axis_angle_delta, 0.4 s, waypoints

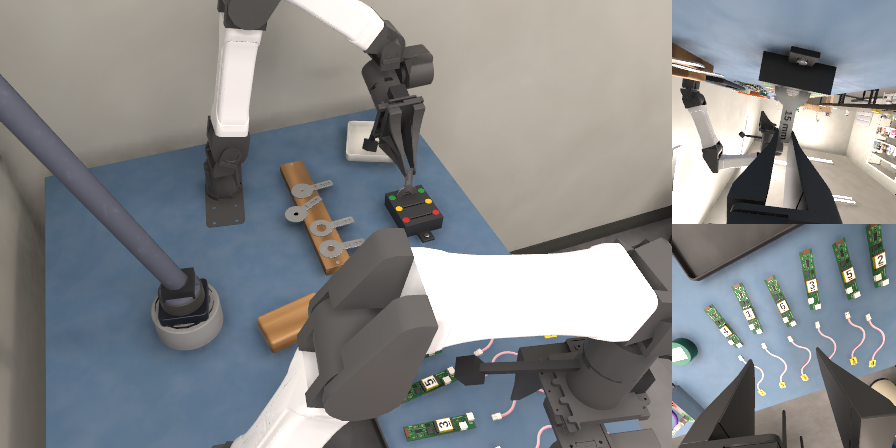R 397 -293 121, -1 2 -100, 3 100 2, 75. L 389 205 83, 15 -93 -33, 99 16 0, 14. Camera 138 -543 740, 11 69 -71, 99 -16 0

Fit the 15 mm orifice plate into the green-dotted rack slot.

left position: 0.0 0.0 0.0; rotation: -0.16 0.96 0.25 0.3; gripper: 2.8
